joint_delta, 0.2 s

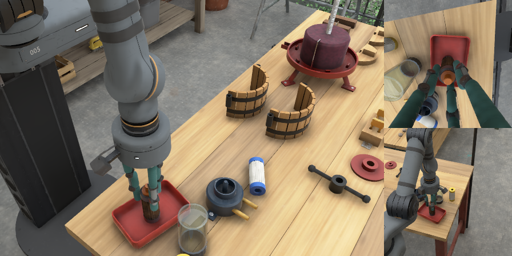R joints 26 -28 45 124 -4 13 -123, 510 -60 843, 0 0 -100, -84 -54 0, 34. Torso joints 804. Base. Camera 863 -373 1465, -45 58 -68, 79 61 0

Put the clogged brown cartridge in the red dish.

R500500507498502492502494 B500500500
